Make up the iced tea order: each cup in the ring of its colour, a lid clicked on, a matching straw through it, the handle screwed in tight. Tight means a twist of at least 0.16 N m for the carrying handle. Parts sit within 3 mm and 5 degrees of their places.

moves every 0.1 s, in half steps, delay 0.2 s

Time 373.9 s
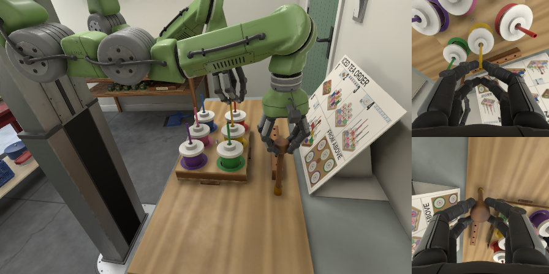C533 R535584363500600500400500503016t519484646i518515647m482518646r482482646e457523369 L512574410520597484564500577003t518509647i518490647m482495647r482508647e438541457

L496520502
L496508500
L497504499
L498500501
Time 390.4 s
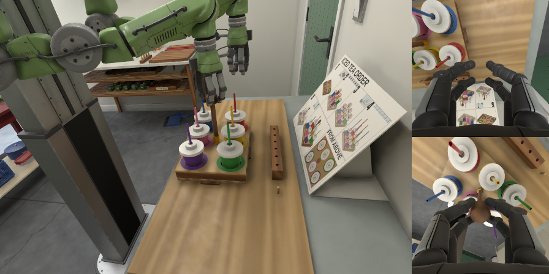C533 R495573415500600500543500410016t519485646i518516646m482516646r482484646e424519385 L522568463500600500537500593018t518517647i518483647m482483647r482518647e448528468

R497498499500596500500
R497498497500610500500t499508497i500488496m500490496r500510496
R497498497500618500500t499509497i500487496m500489496r500512496
R497498499500620500500t499511496i500486495m500487495r500513495
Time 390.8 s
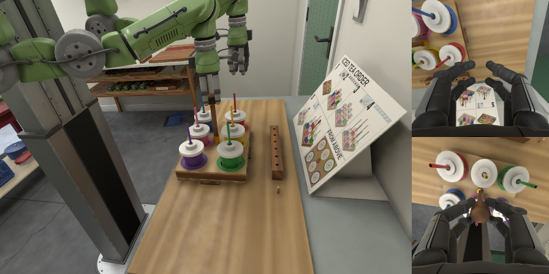C533 R495573415500600500492500400015t519485646i518516646m482516646r482484646e424522385 L522568463500600500537500593018t518517647i518483647m482483647r482518647e448528468

R497498499500620500500
R497498499500620500500
R497498499500620500500t500510496
R497498499500618500500
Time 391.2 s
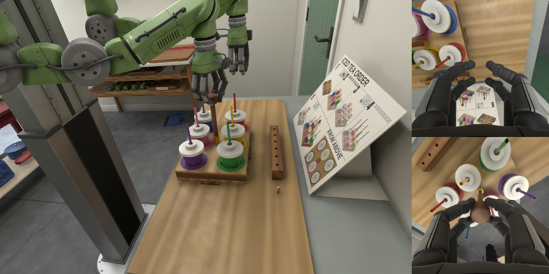C533 R495573415500600500418500442015t519485646i518515646m482516646r482484646e425527386 L522568463500600500537500593018t518517647i518483647m482483647r482518647e448528468

R497498499500618500500
R497498497500620500500e505512502
R497498497500620500500e503500501
R497498497500620500500e502496499
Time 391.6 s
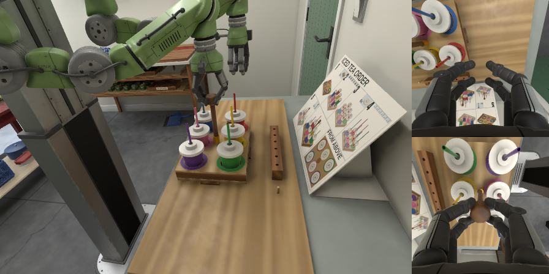C533 R495573415500600500403500526015t519485646i518515646m482515646r482484646e426532386 L522568463500600500537500593018t518517647i518483647m482483647r482518647e448528468

R497498497502620499500
R497498497502620499500e503504501
R497498499500620500500e502498499
R497498499500618500500e503496501
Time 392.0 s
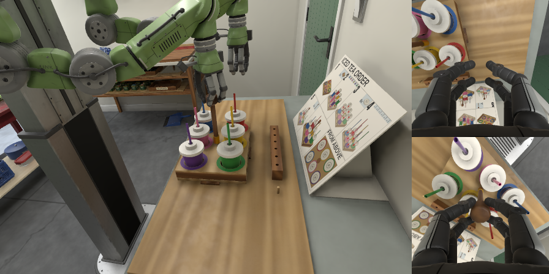C533 R495573415500600500458500591014t519485646i518515646m482516646r482484646e426533386 L522568464500600500537500593018t518517647i518483647m482483647r482518647e448528468

R497498497502620499500e502500499
R497498497502620499500e502500499
R497498497500620500500e502500499
R497498497500620500500e503498501
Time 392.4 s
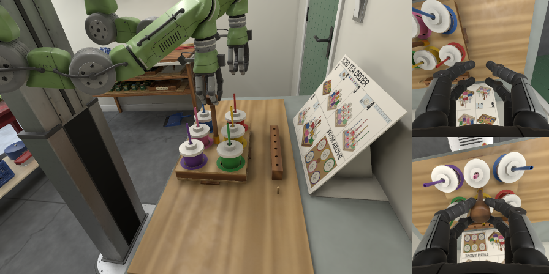C533 R495573415500600500542500591014t519485646i518515646m482516646r482485646e426533386 L522568463500600500537500593018t518517647i518483647m482483647r482518647e448528468

R497498499500620500500e502500499
R497498497502616499500
R497498497502600499500
R497498499500578500500e505510502
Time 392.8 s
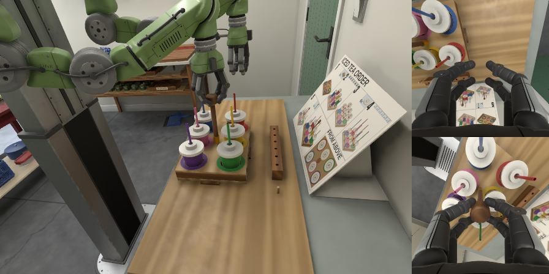C533 R495573415500600500596500526014t519485646i518515646m482516646r482485646e427533386 L522568463500600500537500593018t518517647i518483647m482483647r482518647e448528468

R497498499500544500500
R497498497500516500500
Rt499506498i501490496m501492497r501508497
Rt499507498m501491497r501509497
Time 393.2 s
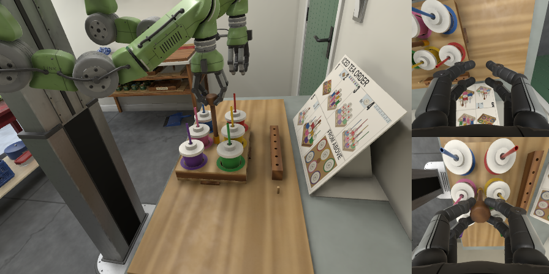C533 R495573415500600500598500480014t519485646i518515646m482516646r482485646e427535387 L522568463500600500537500593018t518517647i518483647m482483647r482518647e448528468

Rt499506498i500491497m500493497r500508497
Rt500502499i500497499m500497499r500503499
Rt500500499i500501500m500501500r500499500
Rt500499500i500501500m500501500
Rt500498500i500501500m500502500r500498500
Rt500498500i500502500m500502500r500498500
Rt500494500i500506500m500506500r500494500
Rt499492500i500508500m500507500r500492500
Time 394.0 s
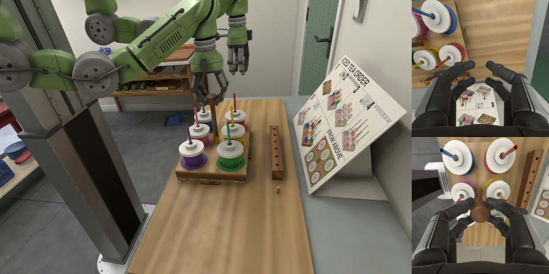C533 R495573415500600500598500479019t519483647i518518647m482518646r482482646e427535387 L522568463500600500537500593018t518517647i518483647m482483647r482518647e448528468

Rt499494500m500505500r500495500
Ri500503500
R498498501500496500500
R498498501500468500500
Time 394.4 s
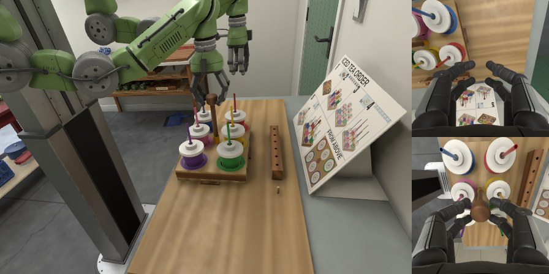C533 R495573415500600500598500479034t518475647i518525647m482524646r482476646e427535386 L522568463500600500537500593018t518517647i518483647m482483647r482518647e448528468

R497498499500436500500
R497500499499410498500
R497500499499394498500
R497498499500388500500
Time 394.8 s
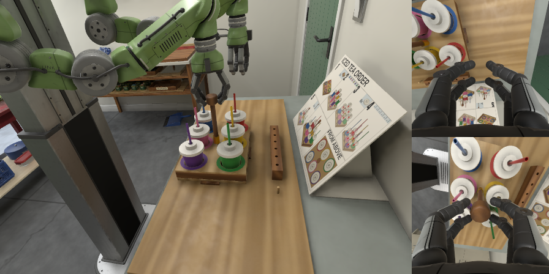C533 R495573415500600500599500511035t518475646i518526647m482525646r482476646e427534386 L522568463500600500537500593018t518517647i518483647m482483647r482518647e448528468

R497498497500388500500r500499501
R497500499500386500500
R497500499500386500500
R497498499500388500500
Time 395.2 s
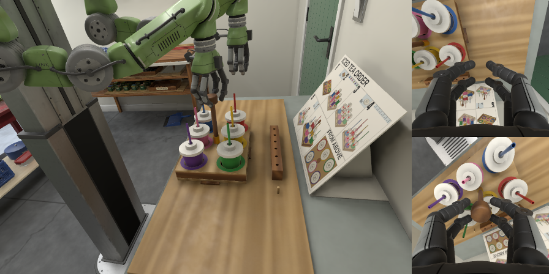C533 R495573415500600500560500580035t518475646i518526647m482525646r482475647e426531386 L522568463500600500537500593018t518517647i518483647m482483647r482518647e448528468

R497498499500388500500
R497498499500386500500
R497500499499386498500
R497498499499388498500e500494500
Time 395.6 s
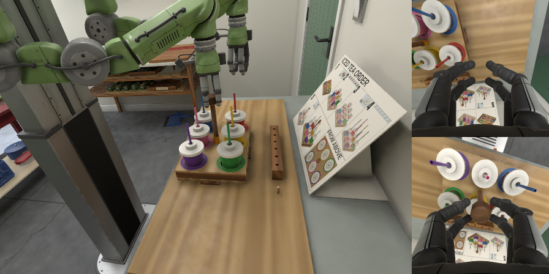C533 R495573415500600500482500598035t518475646i518526647m482525646r482475647e425527386 L522568463500600500537500593018t518517647i518483647m482483647r482518647e448528468

R497498499500386500500e503502501
R499498498500386500500e504502500
R497498499500386500500e503500501
R497498499499388498500e501500502
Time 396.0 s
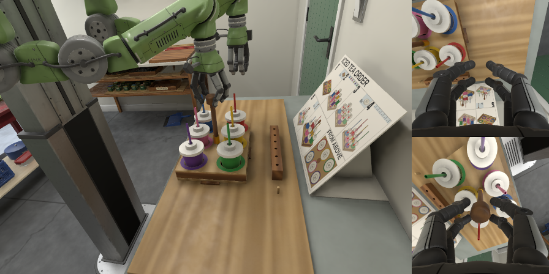C533 R495573415500600500415500553035t518475646i518526647m482525646r482475647e425526385 L522568463500600500537500593018t518517647i518483647m482483647r482518647e448528468

R497500499499388498500e501502502
R497500499500386500500e503500501
R497498499500386500500
R497498499500386500500e502500499 Le502498499
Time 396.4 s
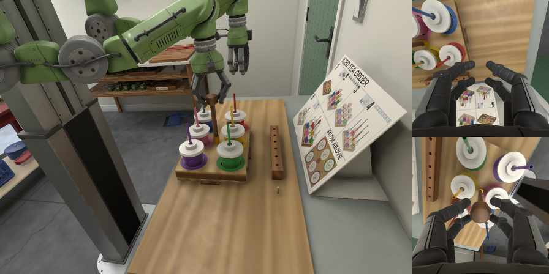C533 R495573415500600500404500474035t518475646i518526647m482525646r482475647e425526385 L522568463500600500537500593018t518517647i518483647m482483647r482518647e448528468

R497498499499386498500e503508501 Le502496499
R497500499499388498500
R497498499500388500500
R497500499500386500500
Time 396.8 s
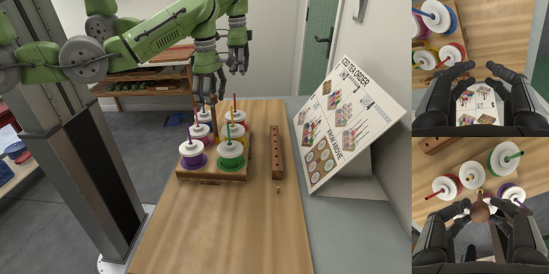C533 R495573415500600500455500411035t518475646i518526647m482525646r482475647e425526386 L522568463500600500537500593018t518517647i518483647m482483647r482518647e448527468

R497498499500388500500
R497498499500404500500
R497498499500426500500
R497500499500458500500
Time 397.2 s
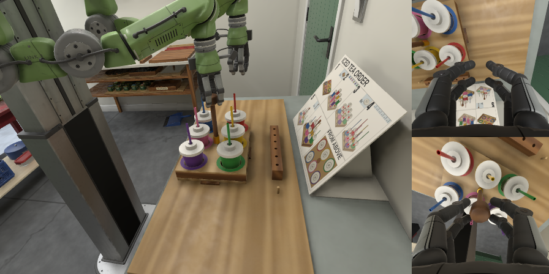C533 R495573415500600500533500406035t518475646i518526647m482525646r482475647e424522385 L522568463500600500537500593018t518517647i518483647m482483647r482518647e448527468

hold
hold
hold
Rt500505500i500494500m500496501r500506500
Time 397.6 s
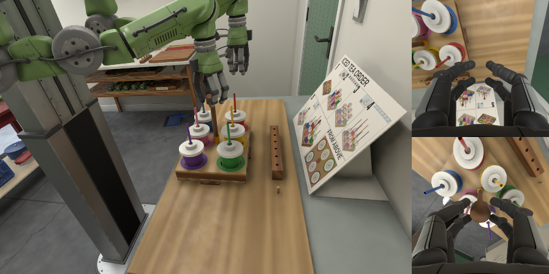C533 R495573415500600500556500417035t518475646i518526647m482525646r482475647e424520385 L522568463500600500537500593018t518517647i518483647m482483647r482518647e448527468

hold
Rt500505500i500494500m500496500r500506499
Rt500505500i500494499m500494499r500506499
Rt500505500i500494500m500494500r500506500
Rt500499500i500498500
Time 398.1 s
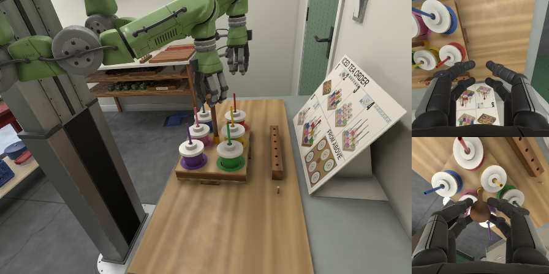C533 R495573415500600500556500417023t518480646i518520647m482521647r482481647e424520385 L522568463500600500537500593018t518517647i518483647m482483647r482518647e448527468

Rt500499500i500500499m500495500r500499500
Rt500505499i500494498m500495498r500505498
Rt500509497i500488496m500491496r500511496
Rt500509497i500488496m500491496r500512496
R497498499500518500500
R497498499500548500500
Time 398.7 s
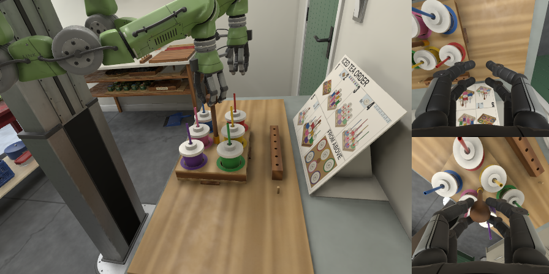C533 R495573415500600500556500417019t518482647i518517646m482515646r482484647e424520385 L522568463500600500537500593018t518517647i518483647m482483647r482518647e448527468

R499498498502578499500r500509496
R499498498502600499500
R497498499500610500500
R497498499500612500500t500509497i500487496m500490496r500512496
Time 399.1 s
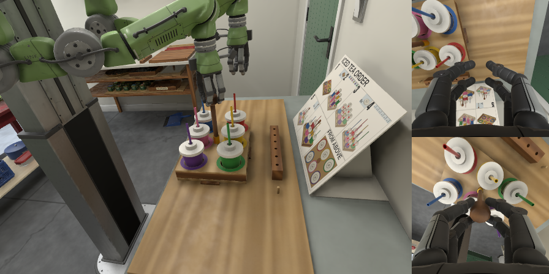C533 R495573415500600500528500404018t519483646i518517646m482515646r482485646e424522385 L522568463500600500537500593018t518517647i518483647m482483647r482518647e448527468

R499498498500614500500t500510497i500486495m500488496r500513495
R499498498500614500500t499510496i500485494m500488495r500514494
R499498498500614500500
R499498498500614500500m500488495
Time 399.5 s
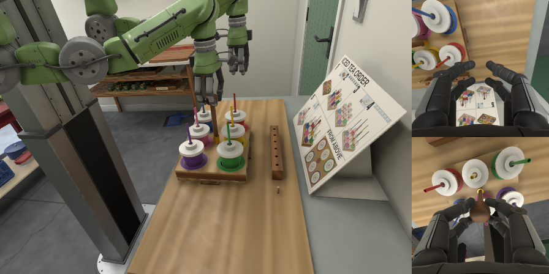C533 R495573415500600501449500414016t519484646i518516646m482514646r482485646e425527385 L522568463500600500537500593018t518517647i518483647m482483647r482518647e448527468

R499498498500614500500r500513495
R498498496500614500500
R497498497500614500500
R498498496500614500500e505504502
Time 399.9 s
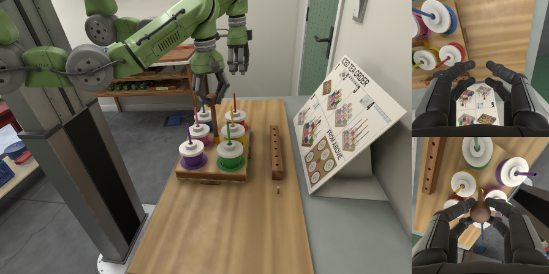C533 R495573415500600500402500480016t519484646i518516646m482514646r482485646e426532386 L522568463500600500537500593018t518517647i518483647m482483647r482518647e448527468

R497498497500614500500e502492499 Le502500499
R497498497500614500500e500494500
R497498497502614499500e502500499
R497498497502614499500e502502499
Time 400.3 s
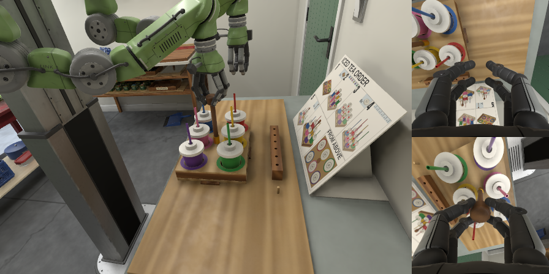C533 R495573415500600500419500559016t519484646i518516646m482514646r482485646e426533386 L522568464500600500537500593018t518517647i518483647m482483647r482518647e448527468

R497498497500614500500e502500499
R497498497500614500500e503498501
R497498497500614500500e502500499
R497498497502614499500e502502499
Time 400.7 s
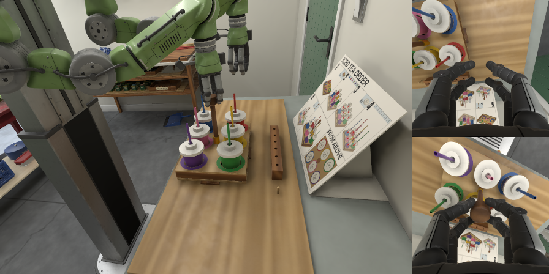C533 R495574415500600500489500599016t519484646i518516646m482514646r482485646e426533386 L522568463500600500537500593018t518517647i518483647m482483647r482518647e448527468

R497498497502614499500e502502499
R497498497500614500500e502500499
R497498499500614500500e503500501
R497498499502614499500e503500501
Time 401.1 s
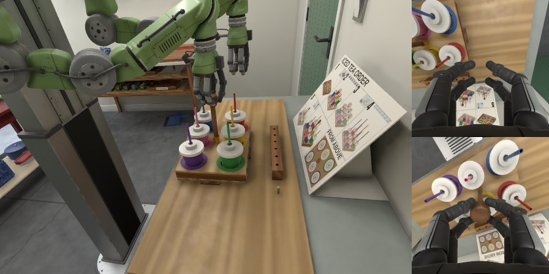C533 R495574415501600500566500575016t519484646i518516646m482514646r482486646e426534386 L522568463500600500537500593018t518517647i518483647m482483647r482518647e448528468

R497498497502604499500
R497498499500586500500
R497498499500558500500
R497498499500528500500
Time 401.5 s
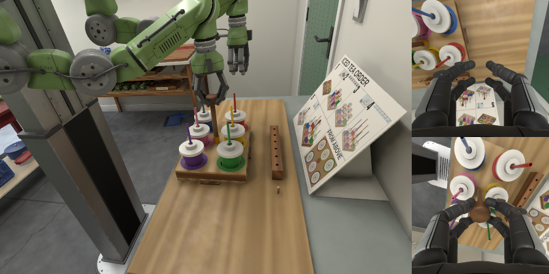C533 R495574415500600500600500504016t519484646i518516646m482514646r482486646e427534386 L522568463500600500537500593018t518517647i518483647m482483647r482518647e448528468

Rt499508497i501487495m501490496r501511496
Rt499506498i501490496m501493498r501508497
Ri501490496m501493498r501508497
Rt500503499i500495498m500496499r500504499
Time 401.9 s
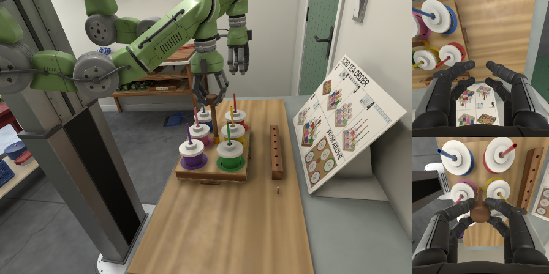C533 R495574415500600500597500477016t519484646i518516646m482514646r482485646e427536387 L522568463500600500537500593018t518517647i518483647m482483647r482518647e448528468

Rt500501500i500499500m500499500r500501500
Rt500499500i500501500m500501500r500499500
R497498499t500499500i500501500m500501500r500499500
Rt500498499i500502499m500502499r500498499
Rt500497500i500502500m500503500r500497500
Rt499492500i500507500m500509500r500491500
Rt499492500m500509500r500490500
Rt499496500i500504500m500506500r500494500
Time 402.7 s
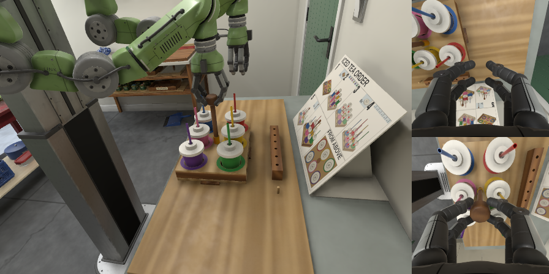C533 R495573415500600500597500478024t519480646i518520646m482518646r482482646e427536387 L522568463500600500537500593018t518517647i518483647m482483647r482518647e448528468

Rm500502500r500498500
R497498499500482500500r500501500
R497498499500452500500
R497500499500422500500
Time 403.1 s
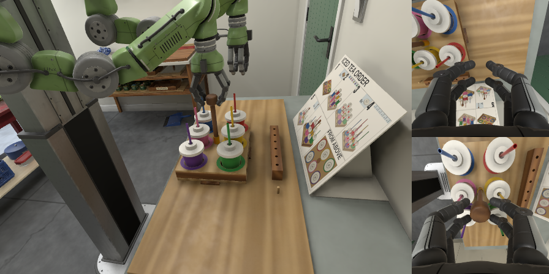C533 R495573415500600500598500479034t518475646i518525646m482525646r482474646e427536387 L522568463500600500537500593018t518517647i518483647m482483647r482518647e448528468

R497500499500400500500
R497498499500390500500
R497498499500386500500
R497498499500386500500
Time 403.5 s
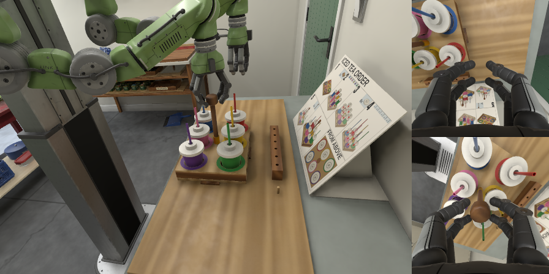C533 R495573415500600500592500538034t518475646i518525646m482525646r482475646e427533386 L522568463500600500537500593018t518517647i518483647m482483647r482518647e448528468

R497498499500386500500
R497500499500388500500
R497498499500386500500
R497498499500386500500
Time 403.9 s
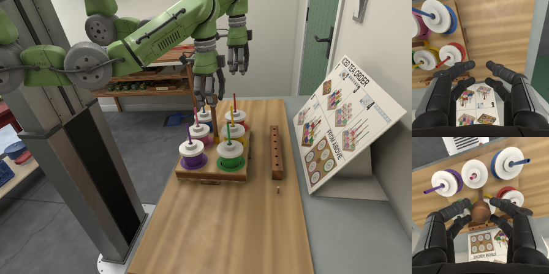C533 R495573415500600500534500594034t518475646i518525646m482525646r482475646e426529386 L522568463500600500537500593018t518517647i518483647m482483647r482518647e448528468

R497500499500386500500
R497500499500386500500e500498500
R497498499499388498500
R497498499500388500500e502504499 Le502498499
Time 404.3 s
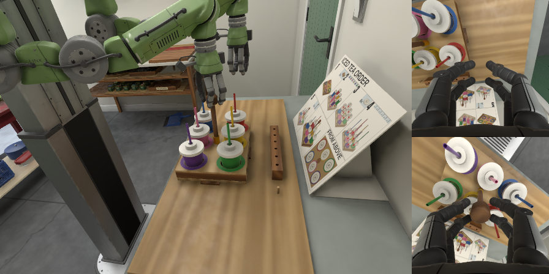C533 R495574415500600500453500588034t518475646i518525646m482525646r482475646e425526386 L522568463500600500537500593018t518517647i518483647m482483647r482518647e448528468

R497498499500386500500
R499498498500386500500
R497498499500386500500
R497500499500386500500
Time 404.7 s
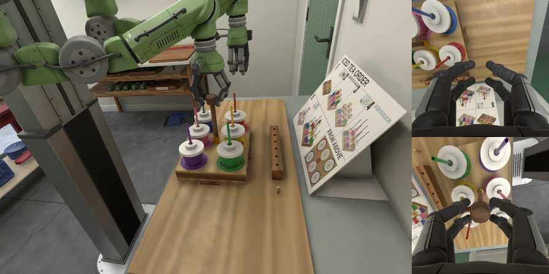C533 R495573415500600500403500525034t518475646i518525646m482525646r482475646e425526386 L522568463500600500537500593018t518517647i518483647m482483647r482518647e448527468

R497500499499386498500
R497498499499386498500
R497498499500386500500
R497498499500386500500
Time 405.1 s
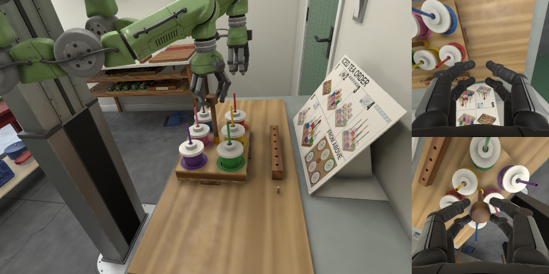C533 R495573415500600500416500445034t518475646i518525646m482525646r482475646e424522385 L522568463500600500537500593018t518517647i518483647m482483647r482518647e448527468

R497498499500386500500
R497500499500386500500
R497498499500386500500
R497498499500396500500
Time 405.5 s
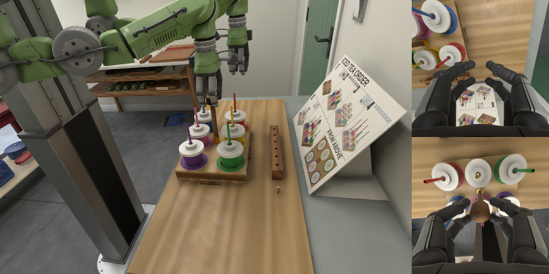C533 R495573415500600500484500401034t518475646i518525646m482525646r482475646e424521385 L522568463500600500537500593018t518517647i518483647m482483647r482518647e448527468

R497498499500414500500
R497500499500442500500
R497498499502472499500
hold
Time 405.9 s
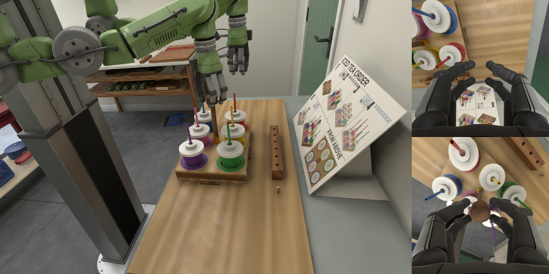C533 R495573415500600500551500414034t518475646i518525646m482525646r482475646e424521385 L522568463500600500537500593018t518517647i518483647m482483647r482518647e448527468

hold
hold
Rt500504500i500495500m500496500r500504500
hold
Rt500504500m500496500r500505500
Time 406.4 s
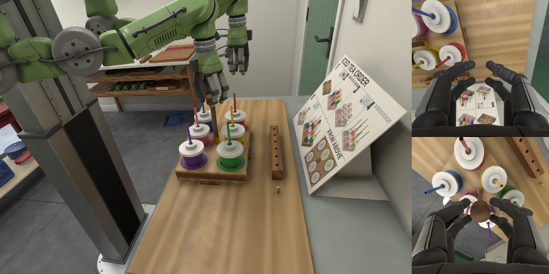C533 R495573415500600500557500418034t518475646i518525646m482525646r482475646e424521385 L522568463500600500537500593018t518517647i518483647m482483647r482518647e448527468

Rt500504500i500495500m500496500r500504500
Rt500504500i500495500m500496500r500504500
Rt500504500i500495500m500496500r500504500
Rt500504500i500501500m500496500r500504500
R497500499t500499500i500501500m500496500r500505500
Rt500501500i500496499m500498500r500502500
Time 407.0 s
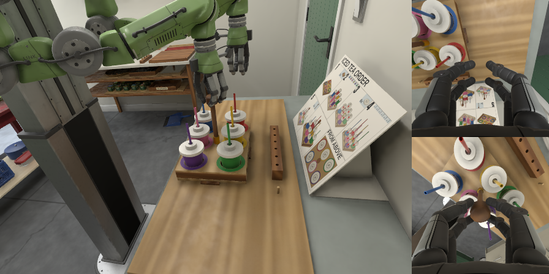C533 R495573415500600500557500418020t518482647i518518647m482518646r482483647e424521385 L522568463500600500537500593018t518517647i518483647m482483647r482518647e448527468

Rt500505498i500489496m500493497r500507497
Rt500508497i500486496m500490496r500510496
Ri500488496
R497498499500518500500
R497498499500548500500m500492497
R497498499500578500500
R497498499500600500500
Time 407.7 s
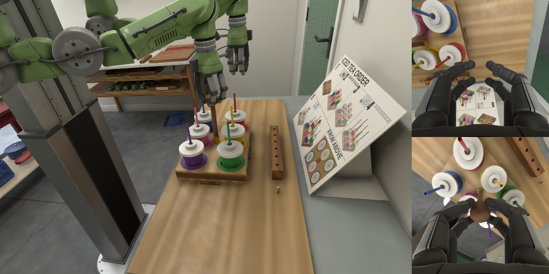C533 R495573415500600500553500415017t518483646i518516646m482516646r482484646e424521385 L522568463500600500537500593018t518517647i518483647m482483647r482518647e448527468

R497498499500610500500t500508498i500488496m500491497r500511496
R497498499500614500500t500509497i500487495m500489496r500512495
R497500499500614500500t500510496i500486494m500488495r500514494
R497500499500614500500
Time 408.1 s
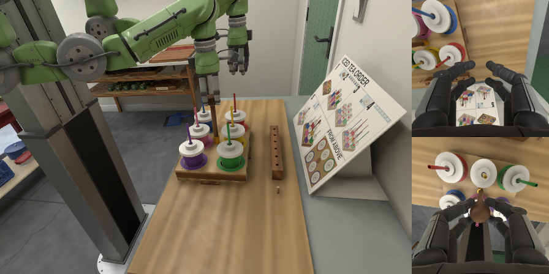C533 R495573415500600500489500401016t518484646i518516646m482516646r482484646e424525385 L522568463500600500537500593018t518517647i518483647m482483647r482518647e448527468

R497498499500614500500
R497498499500614500500
R499498498500614500500
R498498496500614500500
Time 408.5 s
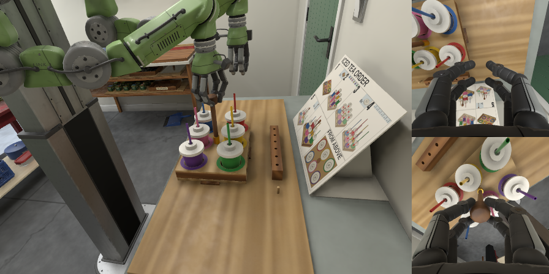C533 R495574415500600500419500441015t519484646i518515646m482515645r482485646e425530386 L522568463500600500537500593018t518517647i518483647m482483647r482518647e448527468

R497498497502616499500e504510500
R497498497502616499500e502500499
R497498497500614500500e502498499
R497498497500614500500e504498500
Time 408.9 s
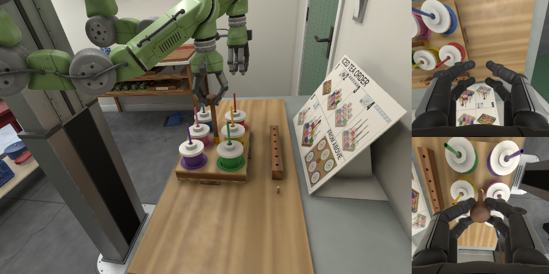C533 R495574415501600500402500521015t519484646i518515646m482515645r482485646e426533386 L522568464500600500537500593018t518517647i518483647m482483647r482518647e448527468

R497498497500614500500e503498501
R497498497502614499500e502500499
R497498497502614499500e502500499
R497498497500614500500
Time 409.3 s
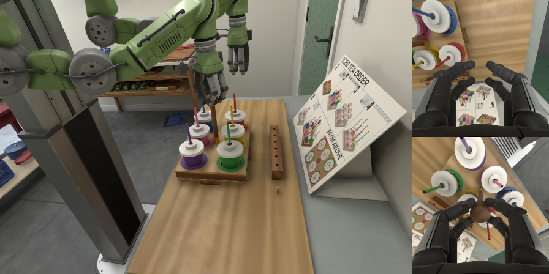C533 R495574415500600500450500587015t519485646i518515646m482515645r482485646e426533386 L522568464500600500537500593018t518517647i518483647m482483647r482518647e448527468

R497498499500614500500e504502500
R497498499502614499500e502498499
R497498497502614499500e499494498 Le502502499
R497498497502616499500e502500499
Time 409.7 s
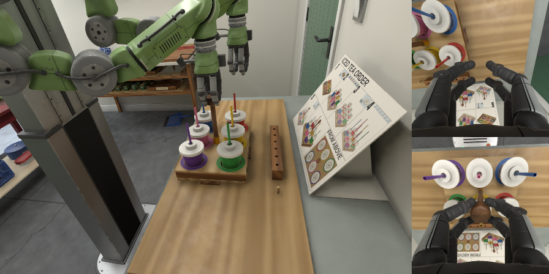C533 R495574415500600500530500595015t519485646i518516646m482515645r482485646e427534386 L522568463500600500537500593018t518517647i518483647m482483647r482518647e448527468

R497498499500614500500e503502501
R497498499500614500500e503502501
R497498499500604500500
R497498497502588499500
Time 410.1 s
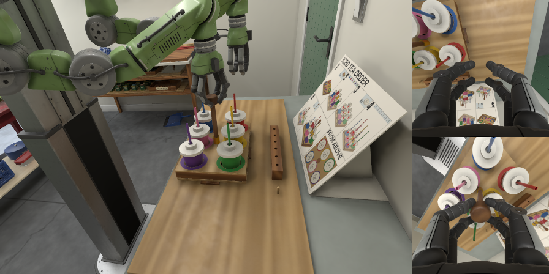C533 R495574415500600500591500542015t519485646i518516646m482515645r482485646e426534386 L522568463500600500537500593018t518517647i518483647m482483647r482518647e448528468

R497498499502560499500
R497498499500528500500
Rt499507498i501488496m501490497r501511496
Rt499505499i501490497m501492498r501509497
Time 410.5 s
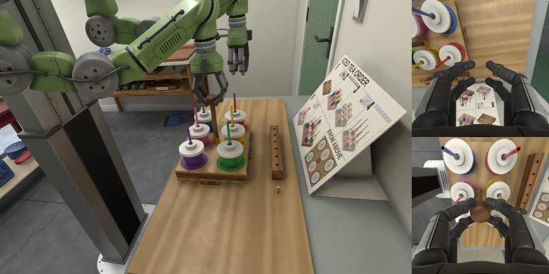C533 R495574415500600500598500480015t519485646i518516646m482515645r482485646e427536386 L522568463500600500537500593018t518517647i518483647m482483647r482518647e448528468

Rt499505498i501490497m501492497r501509497
Rt500503499i501495499m501496499r501505499
Rt500500499i500499500m500500499r500501500
Rt500499500i500501500m500501500r500499500
Rt500499500m500501500
Rt500498500i500502499m500502500r500498499
Rt500497500i500503500m500503500r500497500
Rt500493500i500507500m500507500r500492500
